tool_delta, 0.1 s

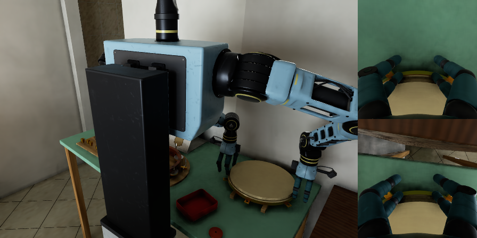R 474 613 742, 1 100 -1, -56 -1 -83, 56, tips 19 -36 131, 19 36 131, -19 36 131, -19 -36 131. L 217 612 915, -1 100 0, 55 0 83, 56, tips 19 36 131, 19 -36 131, -19 -36 131, -19 36 131. Base. Camera 651, 0 38 92, 100 0 0

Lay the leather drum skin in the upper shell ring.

R493500495500499499499t500500500i500500500m500499500r500501500 L493500495500499501501t500501500i500500500m500501500r500500500 B500500500
